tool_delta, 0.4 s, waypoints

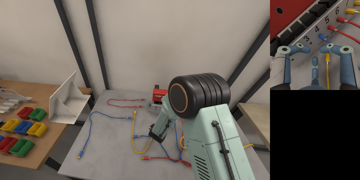R 228 636 464, 45 45 77, 27 75 -60, 28, tips 0 -22 132, 19 11 132, -19 12 132. Base. Camera 1565, 0 66 75, 100 0 0

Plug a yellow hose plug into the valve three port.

R495511483472511540501t500500500i501500500m500500500 B500500500
